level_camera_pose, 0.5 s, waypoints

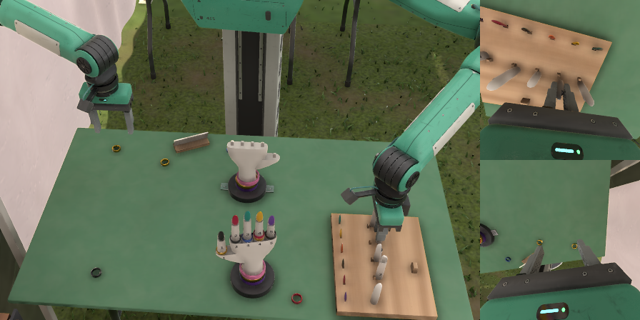R -309 923 1015, 1 100 1, -100 1 8, 70. L 311 1041 790, 1 100 0, 2 -1 100, 14. Base. Camera 1094, 0 71 70, 100 1 0
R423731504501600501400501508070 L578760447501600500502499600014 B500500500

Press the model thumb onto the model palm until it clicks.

L573746448501600500502500600000
